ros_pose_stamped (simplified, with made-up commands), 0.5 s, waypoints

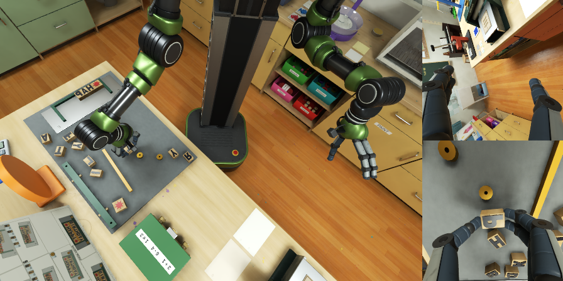R 353 -454 50, 1 -1 -100, 76 -65 1, 35, tips 0 -26 145, 12 27 146, -12 26 146. L 495 295 301, 77 14 -62, -61 -9 -78, 126, tips 0 75 145, 12 -74 147, -12 -74 147. Base. Camera 679 -203 869, -41 10 -91, 2 99 10
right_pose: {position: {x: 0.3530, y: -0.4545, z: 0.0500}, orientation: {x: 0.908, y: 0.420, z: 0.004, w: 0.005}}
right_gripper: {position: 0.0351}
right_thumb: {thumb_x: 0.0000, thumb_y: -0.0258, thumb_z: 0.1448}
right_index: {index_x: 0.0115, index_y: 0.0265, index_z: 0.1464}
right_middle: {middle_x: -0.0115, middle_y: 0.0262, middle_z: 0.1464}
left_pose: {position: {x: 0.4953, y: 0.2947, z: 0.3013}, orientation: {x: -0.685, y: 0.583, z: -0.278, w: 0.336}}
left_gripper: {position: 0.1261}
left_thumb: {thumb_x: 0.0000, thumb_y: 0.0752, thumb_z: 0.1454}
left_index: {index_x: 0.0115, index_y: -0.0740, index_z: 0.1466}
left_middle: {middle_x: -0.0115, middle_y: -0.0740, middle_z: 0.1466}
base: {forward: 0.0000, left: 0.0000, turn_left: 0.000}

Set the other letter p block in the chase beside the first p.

right_pose: {position: {x: 0.3071, y: -0.5080, z: 0.0753}, orientation: {x: 0.836, y: 0.547, z: 0.005, w: 0.037}}
right_gripper: {position: 0.0204}
right_thumb: {thumb_x: 0.0000, thumb_y: -0.0163, thumb_z: 0.1422}
right_index: {index_x: 0.0115, index_y: 0.0191, index_z: 0.1445}
right_middle: {middle_x: -0.0115, middle_y: 0.0178, middle_z: 0.1446}
left_pose: {position: {x: 0.4950, y: 0.2951, z: 0.3013}, orientation: {x: -0.686, y: 0.583, z: -0.278, w: 0.335}}
left_index: {index_x: 0.0115, index_y: -0.0741, index_z: 0.1465}
left_middle: {middle_x: -0.0115, middle_y: -0.0741, middle_z: 0.1465}
base: {forward: 0.0001, left: 0.0001, turn_left: 0.000}
